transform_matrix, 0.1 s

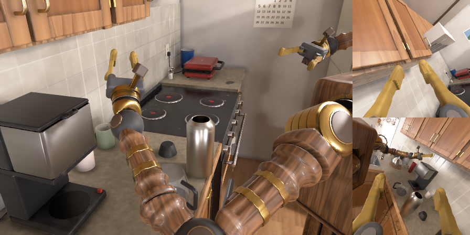R 385 -71 439, -18 98 -7, 95 19 25, 100. L 442 507 497, 81 -26 53, -18 -96 -19, 33. Camera -250 701 657, 81 -40 -43, -45 -89 -1
right matrix: -0.256 0.950 -0.178 0.385 0.022 0.190 0.982 -0.071 0.967 0.247 -0.069 0.439; gripper: 0.100
left matrix: -0.559 -0.185 0.808 0.442 -0.055 -0.964 -0.259 0.507 0.827 -0.189 0.529 0.497; gripper: 0.033

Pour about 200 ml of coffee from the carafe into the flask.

right matrix: -0.256 0.950 -0.177 0.385 0.022 0.189 0.982 -0.071 0.967 0.247 -0.069 0.439
left matrix: -0.551 -0.294 0.781 0.436 -0.063 -0.919 -0.390 0.497 0.832 -0.264 0.487 0.433
